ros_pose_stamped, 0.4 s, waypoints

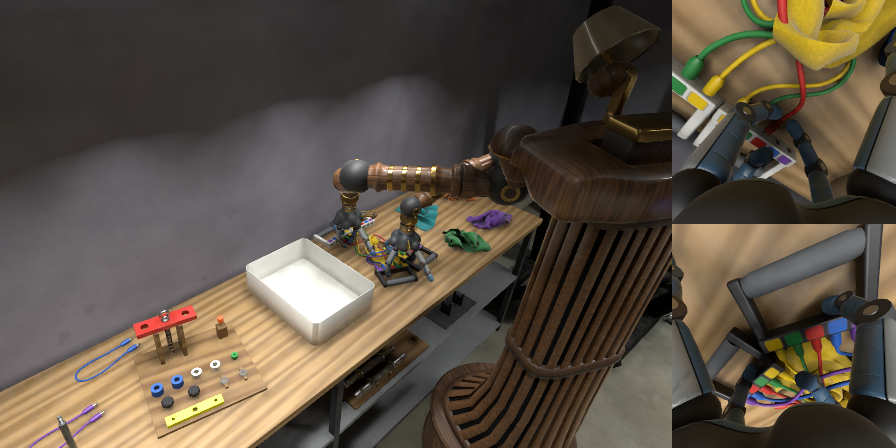R 439 354 18, 0 0 -100, 88 47 0, 163, tips 0 -148 155, 80 0 179, 0 34 132, -80 0 179. L 640 526 19, 2 -4 -100, -87 -50 0, 163, tips 0 148 155, 16 0 179, 0 -34 132, -18 0 179. Base. Camera -901 1089 1170, 80 -26 -54, -28 -96 5
right_pose: {position: {x: 0.4389, y: 0.3542, z: 0.0185}, orientation: {x: 0.514, y: 0.858, z: 0.000, w: 0.001}}
right_gripper: {position: 0.1629}
right_thumb: {thumb_x: 0.0000, thumb_y: -0.1480, thumb_z: 0.1548}
right_index: {index_x: 0.0798, index_y: 0.0002, index_z: 0.1790}
right_middle: {middle_x: 0.0002, middle_y: 0.0345, middle_z: 0.1319}
right_ring: {ring_x: -0.0795, ring_y: -0.0002, ring_z: 0.1788}
left_pose: {position: {x: 0.6396, y: 0.5262, z: 0.0195}, orientation: {x: 0.866, y: -0.499, z: 0.019, w: 0.010}}
left_gripper: {position: 0.1629}
left_thumb: {thumb_x: 0.0000, thumb_y: 0.1483, thumb_z: 0.1547}
left_index: {index_x: 0.0163, index_y: -0.0003, index_z: 0.1788}
left_middle: {middle_x: 0.0001, middle_y: -0.0342, middle_z: 0.1323}
left_ring: {ring_x: -0.0178, ring_y: 0.0003, ring_z: 0.1786}
base: {forward: 0.0000, left: 0.0000, turn_left: 0.000}

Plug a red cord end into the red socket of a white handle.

right_pose: {position: {x: 0.4391, y: 0.3545, z: 0.0187}, orientation: {x: 0.509, y: 0.861, z: 0.000, w: 0.003}}
right_gripper: {position: 0.1627}
right_index: {index_x: 0.0801, index_y: -0.0004, index_z: 0.1783}
right_middle: {middle_x: 0.0002, middle_y: 0.0347, middle_z: 0.1321}
right_ring: {ring_x: -0.0796, ring_y: -0.0004, ring_z: 0.1784}
left_pose: {position: {x: 0.6390, y: 0.5260, z: 0.0193}, orientation: {x: 0.866, y: -0.500, z: 0.020, w: 0.010}}
left_index: {index_x: 0.0075, index_y: -0.0005, index_z: 0.1765}
left_middle: {middle_x: 0.0001, middle_y: -0.0337, middle_z: 0.1327}
left_ring: {ring_x: -0.0098, ring_y: 0.0003, ring_z: 0.1776}
base: {forward: 0.0000, left: -0.0001, turn_left: -0.001}
